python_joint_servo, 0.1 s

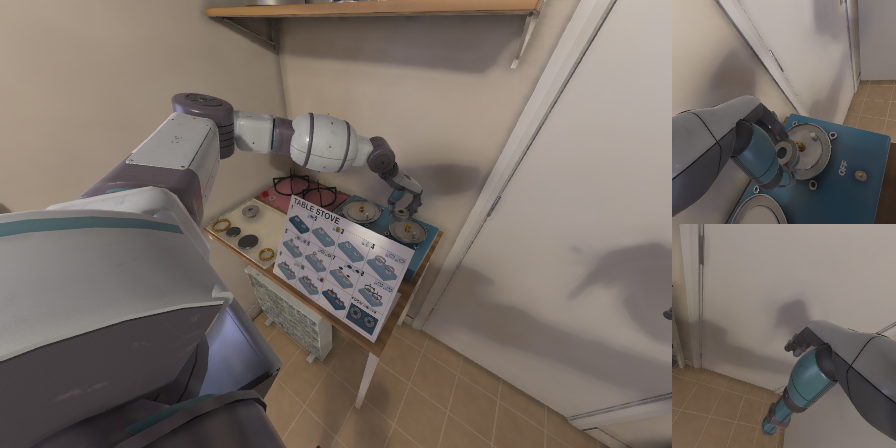R joints 87 64 -82 115 -126 68 -123, 672 -287 243, 0 0 -100, 100 0 0, 119, tips 21 -14 152, 30 130 154, 6 130 155. L joints 102 63 -108 98 84 -39 8, 716 340 175, -1 1 -100, -87 49 1, 50, tips 21 -22 153, 30 -92 155, 6 -92 155. Torso joints 561. Base. Head 45 42. Camera 97 59 688, 53 53 -67, 71 -71 0
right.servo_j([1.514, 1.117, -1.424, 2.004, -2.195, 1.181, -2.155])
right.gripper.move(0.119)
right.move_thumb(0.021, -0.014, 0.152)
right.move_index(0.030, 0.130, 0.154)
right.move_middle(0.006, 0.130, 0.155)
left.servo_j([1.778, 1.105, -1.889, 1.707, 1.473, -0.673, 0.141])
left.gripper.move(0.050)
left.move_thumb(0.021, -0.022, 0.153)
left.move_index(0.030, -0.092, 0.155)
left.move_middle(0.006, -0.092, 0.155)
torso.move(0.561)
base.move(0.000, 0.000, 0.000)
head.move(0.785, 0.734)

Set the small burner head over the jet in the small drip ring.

right.servo_j([1.515, 1.118, -1.423, 2.008, -2.195, 1.182, -2.153])
left.servo_j([1.760, 1.047, -1.882, 1.677, 1.452, -0.654, 0.165])
left.gripper.move(0.035)
left.move_thumb(0.023, -0.036, 0.151)
left.move_index(0.030, -0.083, 0.153)
left.move_middle(0.006, -0.087, 0.154)
